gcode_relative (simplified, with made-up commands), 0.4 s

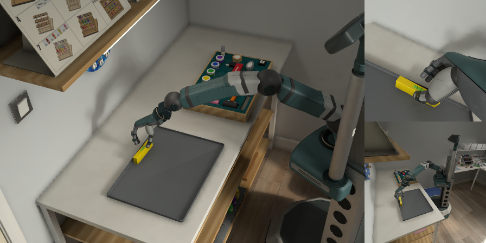R 557 597 66, -14 33 -93, 92 38 0, 34, tips 15 22 124, 21 72 126, 4 71 125. Base. Camera -615 1258 1338, 60 -45 -66, -63 -77 -6

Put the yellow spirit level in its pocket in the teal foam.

G91 G1 X-0.6 Y0.5 Z-8.1 A0.0 B0.0 C0.0 S33.7
